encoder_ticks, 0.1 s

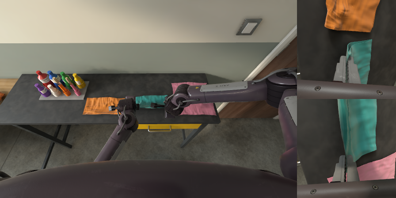R joints 76 32 -116 99 -43 -41 58, 495 -111 892, 46 0 -89, 89 0 46, 2. L joints -4 -1 -27 98 37 -65 -100, 496 90 892, 46 0 -89, 89 1 46, 3. Torso joints 871. Base. Head 0 57. Camera 125 -1 1568, 54 0 -84, 0 -100 0
2911,2407,725,3169,1559,1580,2703,2,2005,2036,1736,3161,2464,1309,908,3,871,0,0,2048,2048,2701

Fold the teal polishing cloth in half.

2895,2412,686,3194,1639,1507,2678,4,1953,2040,1735,3178,2443,1390,924,4,871,0,0,2048,2049,2701
